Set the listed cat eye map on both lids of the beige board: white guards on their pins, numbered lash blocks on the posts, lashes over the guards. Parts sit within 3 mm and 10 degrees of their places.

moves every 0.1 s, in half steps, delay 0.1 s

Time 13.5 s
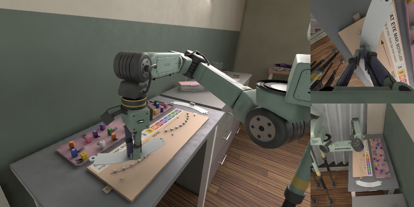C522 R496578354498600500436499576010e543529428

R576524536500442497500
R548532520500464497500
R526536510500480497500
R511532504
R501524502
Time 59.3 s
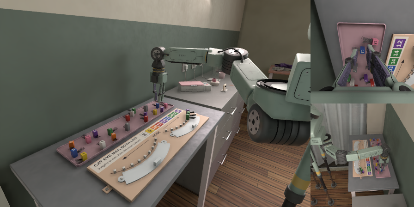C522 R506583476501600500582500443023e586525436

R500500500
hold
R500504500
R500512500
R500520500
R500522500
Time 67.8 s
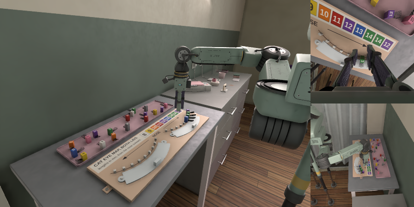C522 R530580441500600500536500593025e619522426

R479502525501596502500e481498508
R482500525500596500500e476504512
R479498525500598500500e476502512
R480500527500598500500e476498509
R479500525502594499500e476506512
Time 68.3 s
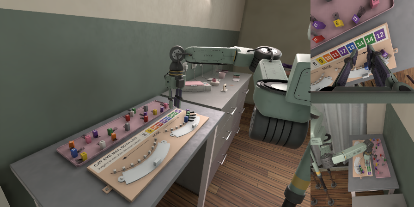C522 R524580448500600500597500526025e613522429

R481500524502594499500e478506511
R479502525500594500500
R480500527501598502500e477494506
R481498524501596502500e475506510
R481500524500596500500e475502508
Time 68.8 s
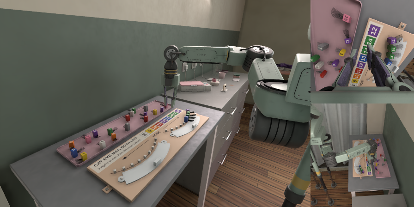C522 R519580453500600500588500452025e607523432

R479500525500596500500e473486502
R479500525502598499500e473478499
R479500525502596499500
R484502521500584500500
R487506519501570502500
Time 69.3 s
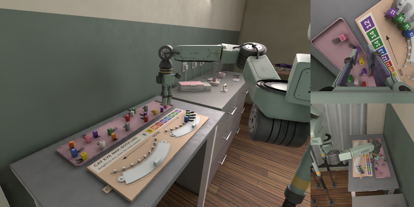C522 R514580459501600500525499403025e600519432

R490508513501546502500
R494512508500528500500
R497510503500512500500
R500510500
hold
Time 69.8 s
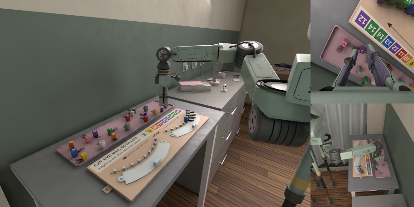C522 R513582461501600500501500400025e598518432

hold
hold
R500512500
R500524503
R500530503
R498522501
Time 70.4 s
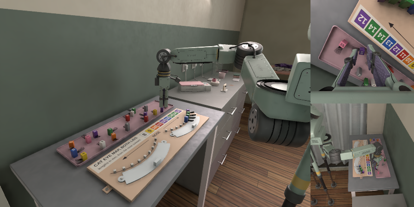C522 R513586462501600500501500400025e598520433

R499516498
R500512500
hold
hold
hold
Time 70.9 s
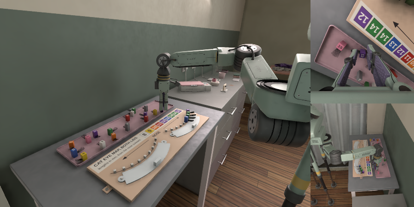C522 R513589462501600500502500400025e598521433

R500500500500500500483
hold
hold
hold
hold
hold
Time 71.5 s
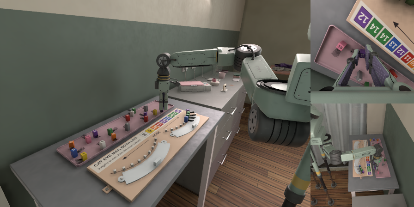C522 R513589462501600500501500400015e598521433

hold
hold
R500496500
R500480500
R502464499
R500450497500496500500
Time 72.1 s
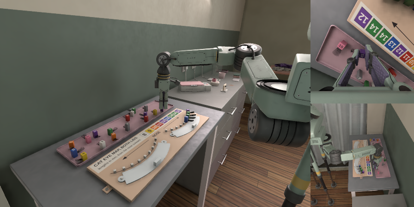C522 R513585462501600500502500400015e598519432

R502446496500490500500
R505454491500472500500
R509468485500452500500e512518505
R512482477500430500500e521542513
R516496472500412500500e525542511
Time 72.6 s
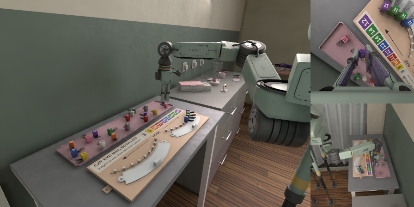C522 R514575459500600500533500406015e601520432

R520500468500402500500e527530504
R520500465499398498500
R519500466499400498500e524512498
R517502468499398498500e523508497
R517500468500398500500e524516498
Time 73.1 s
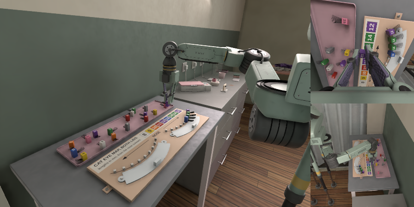C522 R519575450500600501594500466015e607525432

R520500468500398500500
R520500468500400500500
R520500468499400498500
R517500468499400498500e519516498
R517500468499400498500e519506495
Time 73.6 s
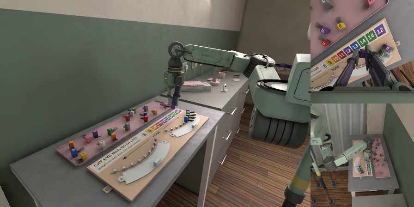C522 R524575442500600501586500552015e613531432

R519500466500400500500e524490488
R519500466498398501500e521498491
R519500466500396500500e522496489
R519502469499400498500e518496490
R519500466499400498500e516500492
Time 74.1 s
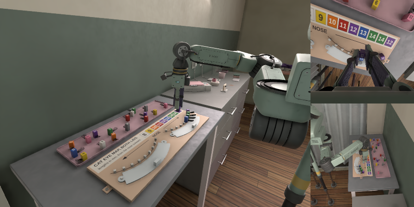C522 R529575433499600500513500599015e618530430

R519500466499400498500e520494489
R517500468500398500500e518506493
R519500469500402500500e520494489
R517508473497416500500e516502492
R513516479499432498500e512512498
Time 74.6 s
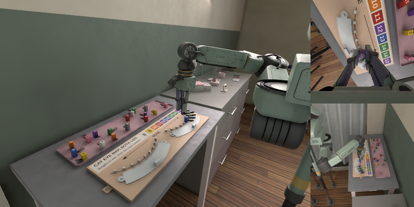C522 R534576425500600500434500575015e623530427

R507526486500456500500
R504528492500476500500
R502528496500490500500
R500522500500496500500
R500512500
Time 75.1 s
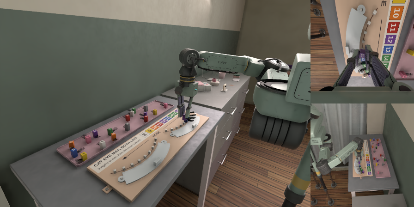C522 R535582423500600500419500559015e624535428

hold
hold
hold
R500500500500494500500
R500502500500480500500
R500504500500474500500
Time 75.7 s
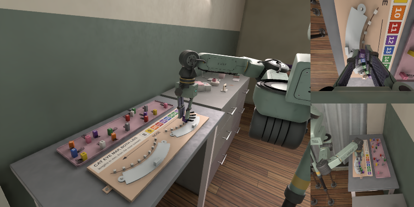C522 R535583423500600500417500556015e624536428

R501506502500478500500
R500508500500486500500
R500510500
R500512500
R500512500
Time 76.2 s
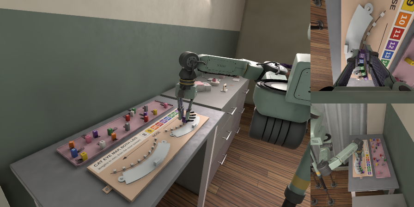C522 R535585423500600499410500544015e624538429

R500512500
R500512500
R500510500
R500506500
hold
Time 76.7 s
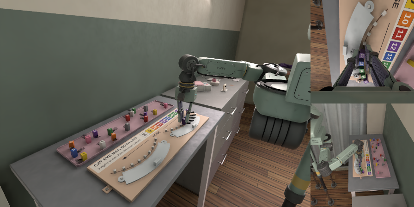C522 R535587423500600500410500544015e624540429

hold
R500502500500500500510
R500502500500500500508
hold
hold
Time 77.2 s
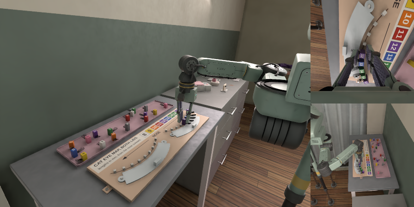C522 R535588423500600500410500544023e624540429

R500496500
R500486500
R500476500
R498470501500504500500
R493470504500514500500
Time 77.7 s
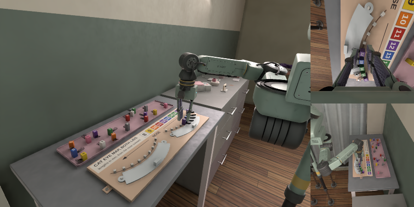C522 R535584423500600500411500545023e624538429

R485476504500530500500
R474482506500550500500
R464492509500572500500
R458498512500586500500
R455500514500592500500
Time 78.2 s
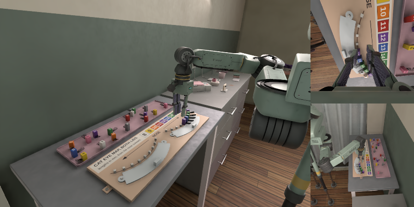C522 R528580425500600500442500582023e618529430

R453500513500594500500
R453500513501594502500
R453500513501594502500e459488510
R456500513501592502500e459500513
R456500513500592500500e457504514
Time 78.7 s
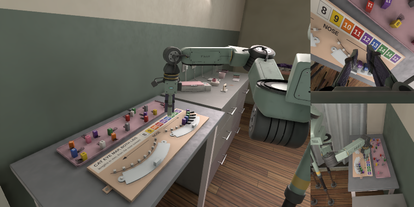C522 R515580429500600500529500596023e606523432

R455498511501594502500e456502513
R453500513501594502500e455494508
R456502513501592502500e456504510
R455500511500592500500e456506510
R455500511500592500500e455496506
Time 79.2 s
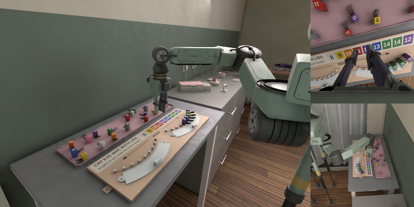C522 R505580432500600500586500551023e595523434

R453500513500594500500e454494504
R455498514501594502500e455506506
R458502512501588502500e458504503
R464504509500574500500
R472506507500556500500
